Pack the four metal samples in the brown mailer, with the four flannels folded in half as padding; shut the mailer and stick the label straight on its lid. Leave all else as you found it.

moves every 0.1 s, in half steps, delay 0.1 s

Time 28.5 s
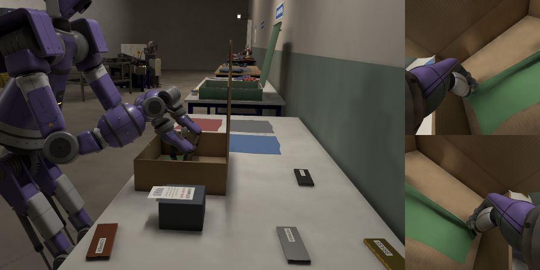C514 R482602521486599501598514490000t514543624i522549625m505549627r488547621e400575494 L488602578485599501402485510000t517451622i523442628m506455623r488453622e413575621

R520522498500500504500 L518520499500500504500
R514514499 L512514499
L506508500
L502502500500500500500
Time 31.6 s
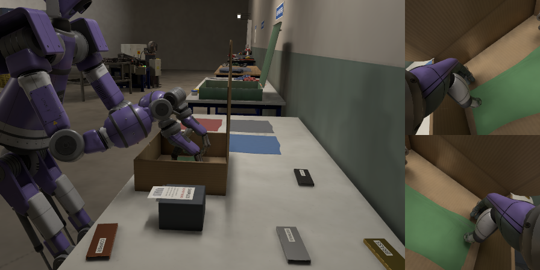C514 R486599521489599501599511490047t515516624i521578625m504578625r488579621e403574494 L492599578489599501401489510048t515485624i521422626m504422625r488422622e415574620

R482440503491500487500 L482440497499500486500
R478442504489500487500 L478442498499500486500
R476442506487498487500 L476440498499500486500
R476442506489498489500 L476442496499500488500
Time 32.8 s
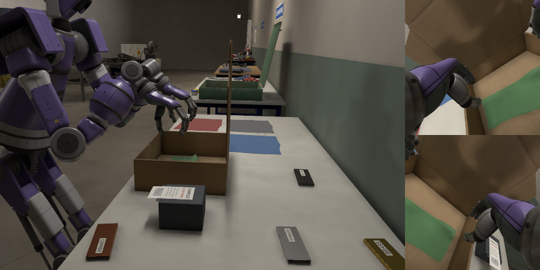C514 R476569522512598482599486492047t515516624i521578625m504578625r488579621e405572493 L482569576514599498402514510047t515485624i521422626m504422625r488422622e414575622

hold
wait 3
B501502500
B501506500
B502509500
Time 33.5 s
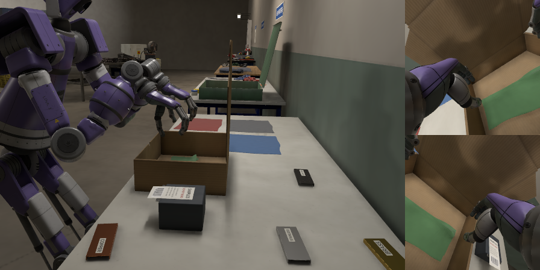C514 R477569523512598482599487492047t515516624i521578625m504578625r488579621e405572494 L482569577514599499402514510047t515485624i521422626m504422625r488422622e414575622

B503512500
R500500502 B503514500
B503517500
B504520501
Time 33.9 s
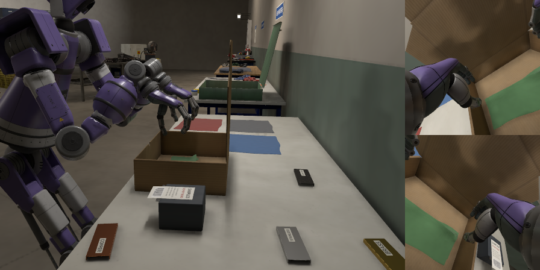C514 R478569528512598482599487492047t515516624i521578625m504578625r488579621e406572498 L484569581514599498401514510047t515485624i521422626m504422625r488422622e415575626

B505522501
B506525500
B506527500
B506529500
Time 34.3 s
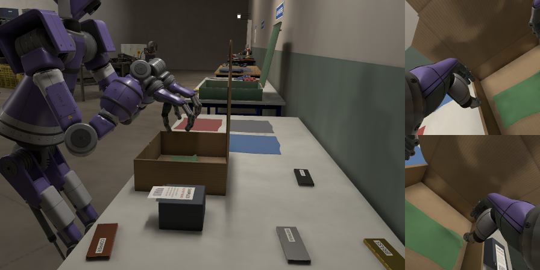C514 R482569538512598482599487492047t515516624i521578625m504578625r488579621e411572510 L487569592514599499401514510047t515485624i521422626m504422625r488422622e419575639

B506531501
B507533501
B508533500
B508535500
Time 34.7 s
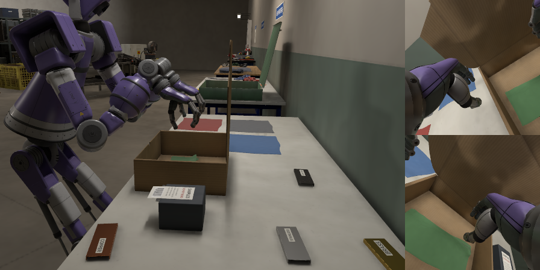C514 R485569551512598482599487493047t515516624i521578625m504578625r488579621e414572521 L491569604514599499401514510047t515485624i521422626m504422625r488422622e422575649

B508536501
B508537501
B508539500
B508539500
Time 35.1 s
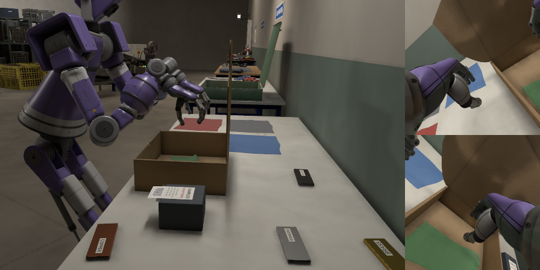C514 R491569566512598482599487493047t515516624i521578625m504578625r488579621e419572536 L496569620514599499401514510047t515485624i521422626m504422625r488422622e428575665

B509540501
B509540501
B509540500
B508538500
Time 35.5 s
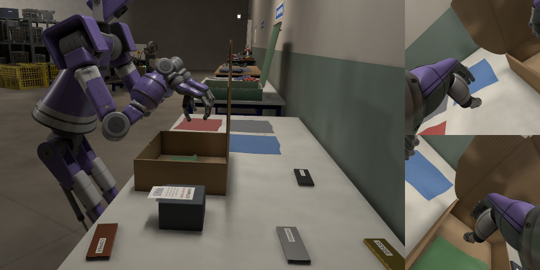C514 R496569583512598482599487493047t515516624i521578625m504578625r488579621e425572553 L501569637514599499401514509047t515485624i521422626m504422625r488422622e433575682

B508538501
B508537501
B508536500
B508535500
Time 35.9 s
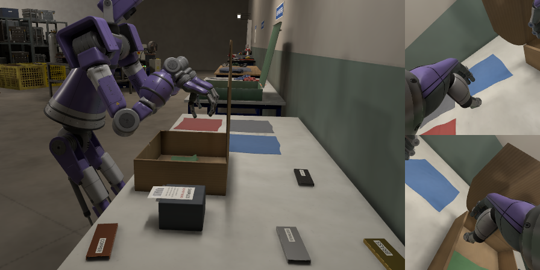C514 R502569600512598482599487493047t515516624i521578625m504578625r488579621e430572569 L507569654514599499401514509047t515485624i521422626m504422625r488422622e438575698

B507533501
B507532501
B506530500
B506527500
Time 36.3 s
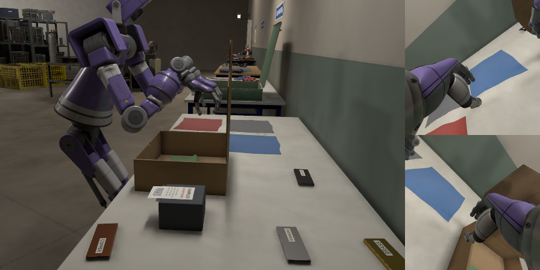C514 R507569616512598482599487493047t515516624i521578625m504578625r488579621e436572587 L512569670514599499401514509047t515485624i521422626m504422625r488422622e444575716

B506526500
B505524500
B504521500
B504518501
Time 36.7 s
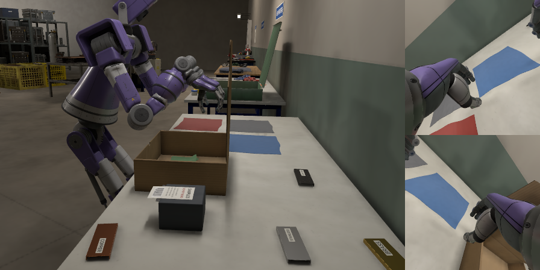C514 R510569627512598482599487493047t515516624i521578625m504578625r488579621e439572597 L515569681514599499401514509047t515485624i521422626m504422625r488422622e447575726

B504515501
B503513500
B502510500
B501507500
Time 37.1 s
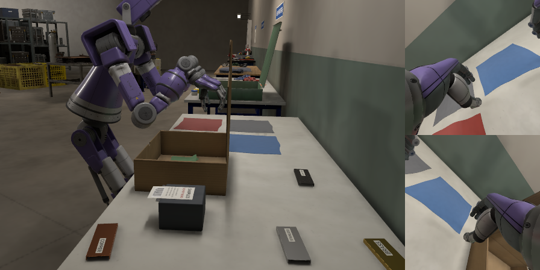C514 R513569633512598482599487493047t515516624i521578625m504578625r488579621e441572603 L517569687514599499401514509047t515485624i521422626m504422625r488422622e449575732

B501504500
hold
hold
hold
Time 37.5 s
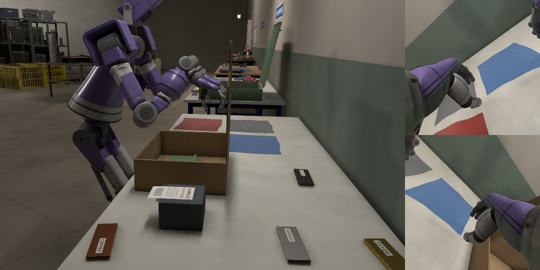C514 R513569635512598482599487493047t515516624i521578625m504578625r488579621e442572604 L518569688514599499401514509047t515485624i521422626m504422625r488422622e449575733

hold
hold
R514508497t500501500i500499500m500499500r500499500 L514508497t500499500i500502500m500501500r500501500
R528516494500500502500t500505500i500495500m500495500r500495500 L529516492500500502500t500495500i500505500m500505500r500505500
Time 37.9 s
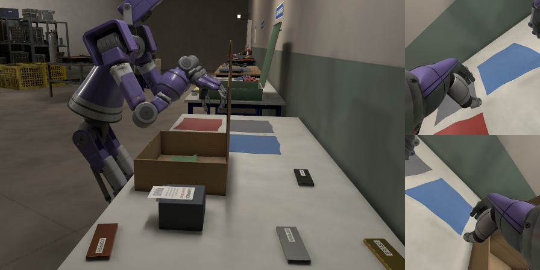C514 R513569635512598482599487493047t515516624i521578625m504578625r488579621e442572604 L518569688514599499401514509047t515485624i521422626m504422625r488422622e449575733

R541522491500502504500 L545522486500500504500i500505500
R553526488500502504500t500505500i500495500m500495500r500495500 L555528484500500504500i500504500m500504500r500505500
R555530488500500504500t500508499i500496500m500498500 L559530483500502504500t500497500i500503500
R555530488500500504500t500501500i500499500 L559530481500502504500t500489498i500507498m500503499e534482495
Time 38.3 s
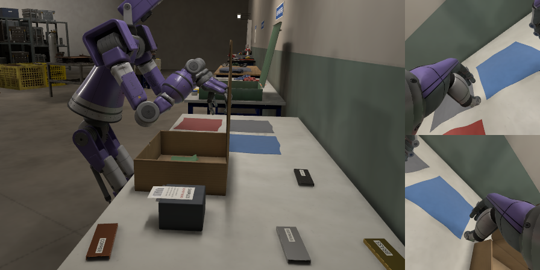C514 R521574633509598482599489492038t515520624i521573625m504573625r488574622e444571604 L526574686511599499401511509038t515480624i521427626m504427625r488426622e453573730

R555530488500502502500t500506499i500496500m500498500 L557530484500500504500t500499500i500501500m500501500e539476505
R555530488500502502500t500497500i500501500m499500500 L557530486i500498500e534478497
R555532488500500502500 L559530483500500502500e533478489
R555534488500500504500m500501500 L557534482500500504500e538472495
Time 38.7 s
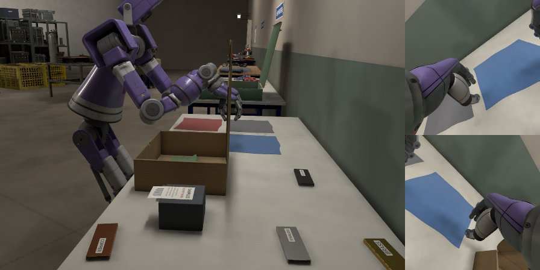C514 R533580630506598482599492491030t515525624i521570625m504571625r488572621e449569606 L539580682508600500401508510032t515476624i521430625m504429625r488428622e460569729

R553536486500502504500e526480500 L555536484500502504500e538470497
R551538486500502502500e527474488 L555538488500502504500e536468497
R545542486500500502500e523478492 L549542488498500504500e529474488
R543546485500500504500 L545546488e522480478
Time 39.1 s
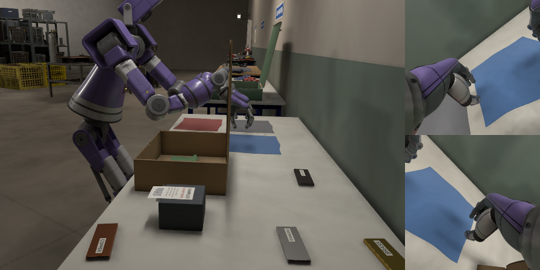C514 R546589627502598482599496490036t515521624i521572625m504572625r488572621e456563606 L553589678503600500401503510035t515478624i521428625m504428625r488428622e470561726

R539550487502500504500 L541550489500500502500
R535552487502500504500 L539552491500500504500
R525554490 L529556492
R516550495500500500500 L516550495500500500500
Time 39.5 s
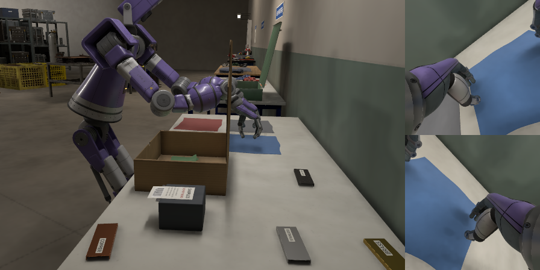C514 R553599624498598483600500490036t515521624i521572625m504572625r488572621e460560608 L560599676500600500400500510035t515478624i521428625m504428625r488428622e474557721

R506540498 L506542498
R502528500 L502530500
R500514500 L500514500
L500506500
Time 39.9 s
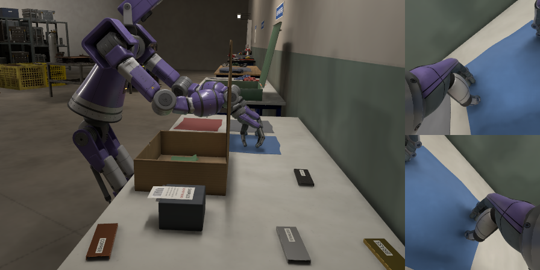C514 R555608623498598483600500490036t515521624i521572625m504572625r488572621e461560610 L563608676500600500400500510035t515478624i521428625m504428625r488428622e474557717

R500500500
hold
hold
R500502500
L500502500
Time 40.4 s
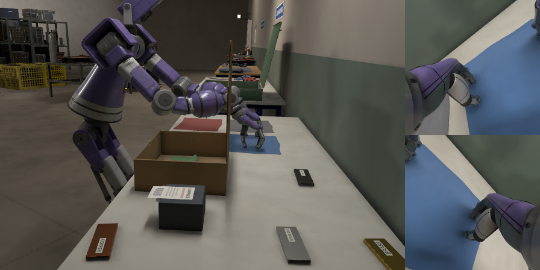C514 R555609623498598483600500490036t515521624i521572625m504572625r488572621e460560610 L563609676500600500400500510035t515478624i521428625m504428625r488428622e474557717

R500504500 L500504500
R500504500 L500504500
R500504500 L500504500
R500504500 L500504500
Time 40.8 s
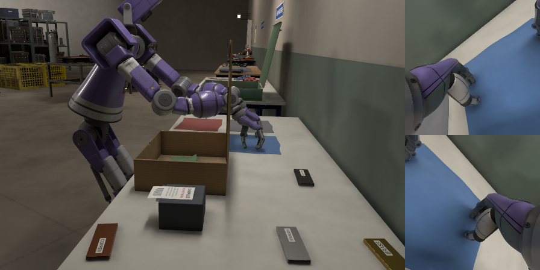C514 R555609623498598483600500490036t515521624i521572625m504572625r488572621e460560610 L563610676500600500400500510035t515478624i521428625m504428625r488428622e474557717

L498504500
R498504498 L498506500m499499500
R498506498
hold
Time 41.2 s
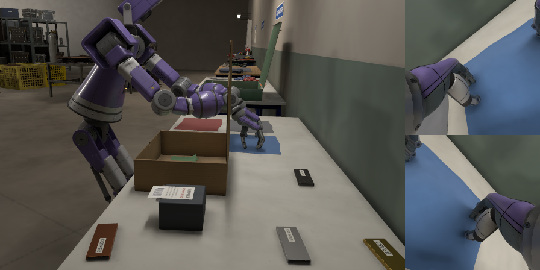C514 R555610623499598483600499490036t515521624i521572625m504572625r488572621e460560610 L563610676501600500401501510035t515478624i521428625m504429625r488428622e474557717

R500504500 L500504500
Ri501500500
Li500501500m500499500
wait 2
Rt500504500i500496500m500495500r500495500 Lt500496500i500505500m500504500r500506500
hold
Rr500495500 Lm500505500r500506500
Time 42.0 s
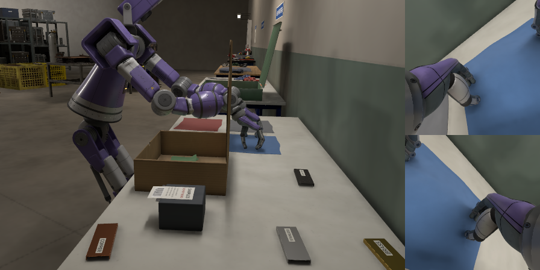C514 R556610623499598483600499490032t515523624i521571625m504570625r488570622e460560610 L563610676500600500401500510033t515477624i521430625m504429625r488431622e474557717

Rt500503500i500496500m500495500r500495500 Lt500496500i500505500m500505500r500506500
Rt500503500i500496500r500495500 Lm500505500r500506500
Ri500496500m500495500r500495500 Lt500496500i500505500m500505500r500506500
Rt500503500i500496500m500495500r500495500 Lt500496500i500505500m500505500r500506500
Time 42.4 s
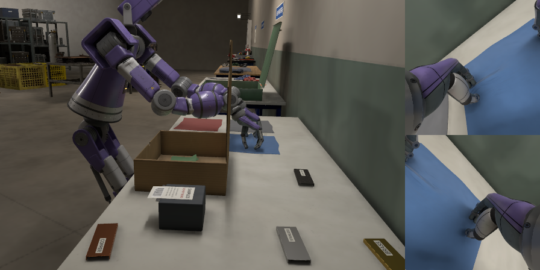C514 R556610623499599483600499490024t515527624i521566625m504564625r488564622e460560610 L563610676500600500401500510023t515474624i521435625m504436625r488438622e474557717

Rt500503500i500496500m500495500r500495500 Lt500496500i500505500m500505500r500506500
Rt500503500i500496500m500495500r500495500 Lt500496500i500505500m500505500r500506500
Rt500504500i500496500m500495500r500495500 Lt500496500i500505500m500505500r500506500
Ri500496500m500495500r500495500 Lt500495500i500505500m500505500r500506499
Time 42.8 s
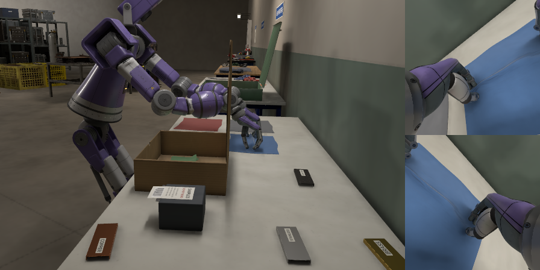C514 R556610623499599483600499490015t515530624i521562625m504558625r488558622e460560610 L563610676500600500401500510014t515470624i521441625m504442625r488445622e474557717

Rt500504500i500496500m500495500r500495500 Lt500495500i500505500m500505500r500506499
Rt500504500i500496500m500495500r500495500 Lt500495500i500505500m500505500r500505500
Ri500496500m500495500r500495500 Lt500495500i500505500m500505500
Rt500504500i500496500m500495500r500495500 Lt500494500i500506499m500505500
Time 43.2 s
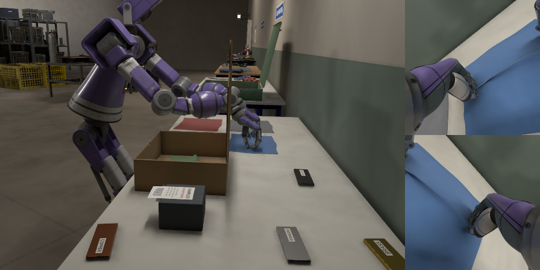C514 R556610623499599483600499490006t515534624i521557625m504552625r488552622e460560610 L563610676500600500401500510004t515466625i521447626m504448625r488452622e474557717

R500506498t499504500i500496500m500495500r500496500 Lt500493500i500506499m500505500
Rt499504500i500495500
Rt500505500i500495500 Lt502481494i499511496m501506497
R498506500t500505500i500495500 Lt504466485i498519491m502510494
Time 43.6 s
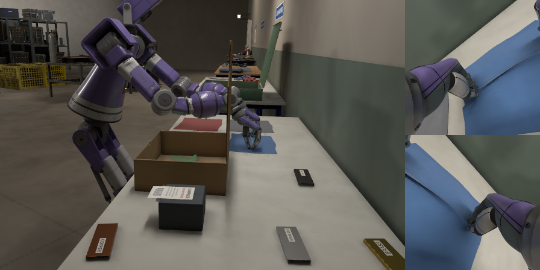C514 R556609623499599483600499490000t515538624i521552626m504547626r488547622e460560611 L563609675501600500401501510000t515464626i521450625m503451626r488453622e474557717

Rt500505500i500495499 L500506502t506456476i497524487m502514492
Rt500506500 Lt505459477
R500504498t500507499 L496508504
Ri500498499 L496508502
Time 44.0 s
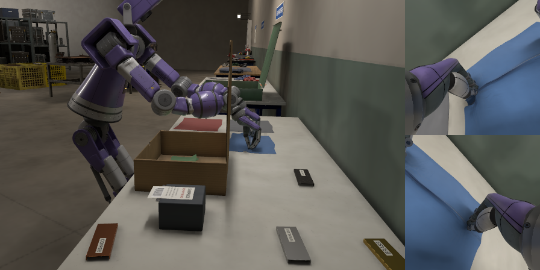C514 R555610623499599483600499490000t514540626i521550625m504548626r488547622e460560611 L563609675501600499401501510000t514459624i522450625m504453626r488453622e474557717

R500504498t502517493i499490496m500494497
Rt504530485i498482492m501490494 Lt507464479
Rt507540476i497477488m502487492
Rt507539477
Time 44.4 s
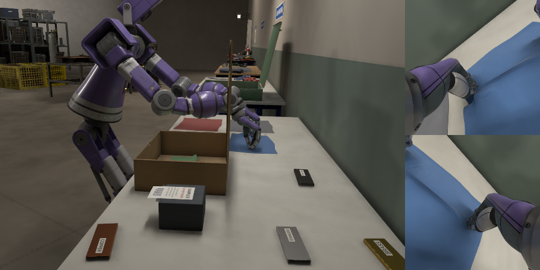C514 R555610623499599483600500490000t512545624i521547624m503547626r488547622e460561611 L563609675500600500401500510000t513455623i522449626m504451627r488453622e474557717

Rt508536479
R500504500
hold
Ri497480489
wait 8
R498496502502500500500
R498490502
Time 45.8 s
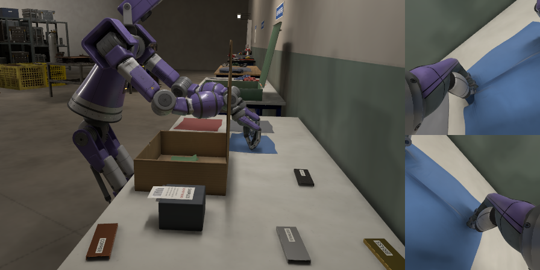C514 R555610623499599483600500490000t512546623i521546624m503548626r488547622e460560611 L563609675500600500401500510000t513455623i522449626m504451627r488453622e474557717

R498484502504500498500
R498484502504500498500
R500490502
hold
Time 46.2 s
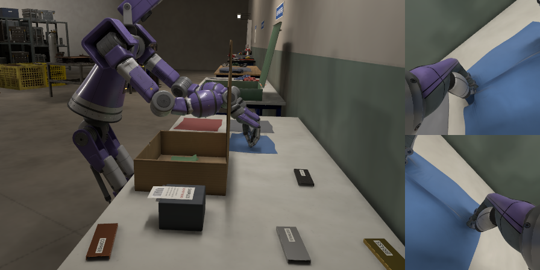C514 R555607624500599485600499490000t512546623i521546624m503548626r488547622e459561609 L563609675500600500401500510000t513455623i522449626m504451627r488453622e474557717

Rt503497501i500505501m501503499r500504500
Rt502496501i501505502m501503500
Ri501504501m501503500
Rt501505498i500497499m500499499
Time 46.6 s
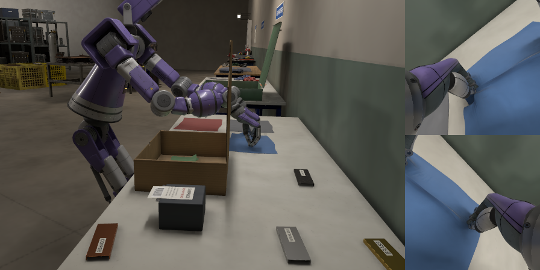C514 R555607624500599485600499490000t513543624i522551626m503551626r488551622e459561609 L563609675500600500401500510000t513455623i522449626m504451627r488453622e474557717

R500500500502500500500t501503499i500499500m500501500r499503500
R498500500t500490501i501510502m499510501r499512501
R498500502504500498500t500475501i500523501m499519502r500522501
R498498504t501474501m499520500r501519500
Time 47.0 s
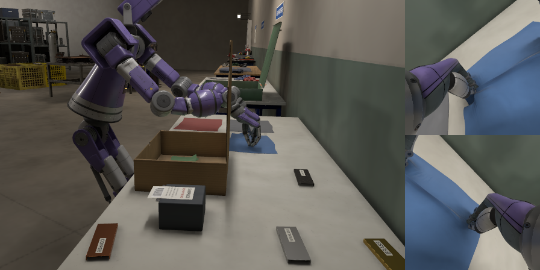C514 R555606624501599487600498490009t513535625i523559628m503560627r487562623e459562609 L563609675500600500401500510000t513455623i522449626m504451627r488453622e474557717

R496498502504500498500t501480499i499519498m501513498r501511499
R496500502504500496500t501490499m501511498r500509499
R496502504504500496500
R496504504504500498500
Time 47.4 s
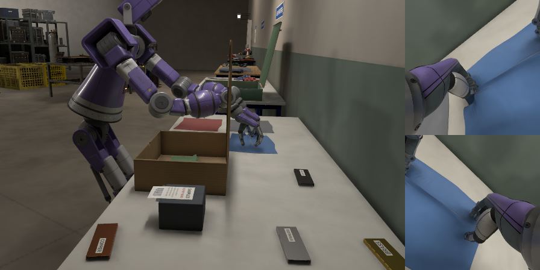C514 R554606625503599490599496490046t514516624i522578626m503577625r488577622e457563608 L563609675500600500401500510000t513455623i522449626m504451627r488453622e474557717

R496504502504500498500t501500500i499500499m501501500
R498504502
hold
hold
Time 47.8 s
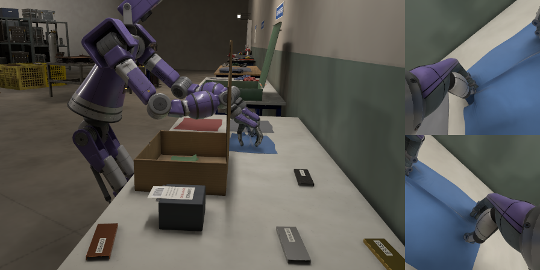C514 R553607625504600491599495490047t515516624i521578625m504578625r487579622e456564608 L563609675500600500401500510000t513455623i522449626m504451627r488453622e474557717

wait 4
R500508500
R500514500
R500512500
hold
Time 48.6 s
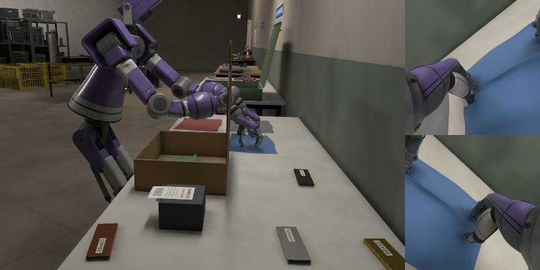C514 R553608625504600491599495490047t515516624i521578625m504578625r487579622e456564608 L563609675500600500401500510000t513455623i522449626m504451627r488453622e474557717

hold
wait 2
R500502500
R500504500
R500504500
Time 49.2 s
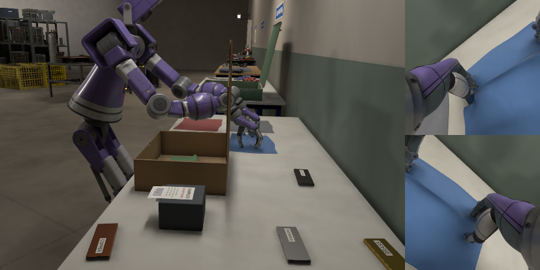C514 R553609625504600491599495490047t515516624i521578625m504578625r487579622e455564608 L563609675500600500401500510000t513455623i522449626m504451627r488453622e474557717

R500504500
R500506500
R500506500
R500508500t500500501
hold
R500506498
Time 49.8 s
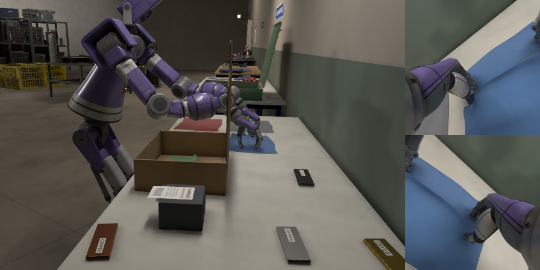C514 R553609625504600491599495490047t514516624i521578625m504578625r487579622e456564609 L563609676500600500401500510000t513455623i522449626m504451627r488453622e474557717

hold
R500506498
hold
hold
Rt501500500
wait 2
Rt500505500i500496500m500495500r500495500
hold
Ri500496500r500495500
Rt501505500i500496500m500495500r500495500
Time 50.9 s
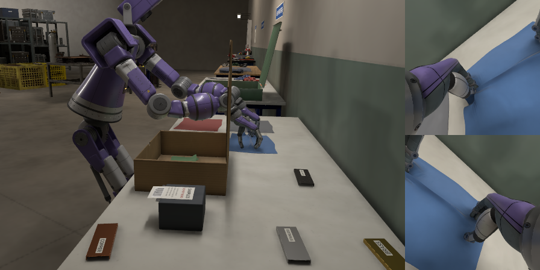C514 R553609625504600492599495490042t514518624i521575625m504574625r487575622e456564609 L563609675500600500401500510000t513455623i522449626m504451627r488453622e474557717

Ri500496500r500495500
Rt501505500i500496500m500495500r500495500
Rt501505500i500496500m500495500r500495500
Rt501505500i500496500r500495500
